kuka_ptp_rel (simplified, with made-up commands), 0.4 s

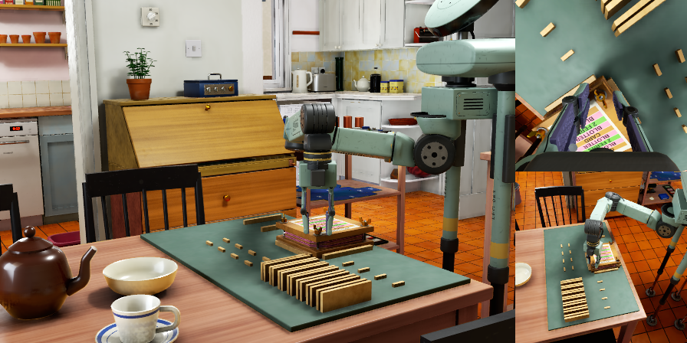R joints 24 96 -76 110 -80 101 -169, 612 240 838, 0 1 -100, 98 -21 0, 38. Torso joints 544. Base. Camera 946 1600 1199, -14 -98 -16, -99 15 -2

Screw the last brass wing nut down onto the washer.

GRIP(20.9)
